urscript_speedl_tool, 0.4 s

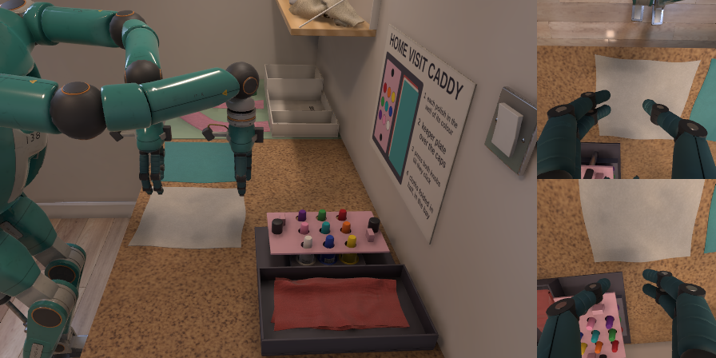R -45 505 819, 1 100 1, -2 -1 100, 44, tips 0 -31 146, 12 30 147, -12 30 147. L -236 507 815, 1 100 -2, -2 2 100, 44, tips 0 31 145, 12 -30 147, -12 -30 147. Base. Camera 1411, 1 52 85, 100 -3 0

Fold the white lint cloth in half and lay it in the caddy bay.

speedl(in_tool([0.000, 0.000, 0.000, 0.00, 0.00, 0.00]), a=5) # right
rq_move(165) # right
set_thumb([0.000, 0.000, 0.000]) # right
set_index([0.000, 0.000, 0.000]) # right
set_middle([0.000, 0.000, 0.000]) # right
speedl(in_tool([0.000, 0.000, 0.000, 0.00, 0.00, 0.00]), a=5) # left
rq_move(167) # left
set_thumb([0.000, 0.000, 0.000]) # left
set_index([0.000, 0.000, 0.000]) # left
set_middle([0.000, 0.000, 0.000]) # left
set_base([-0.068, 0.082, 0.000])
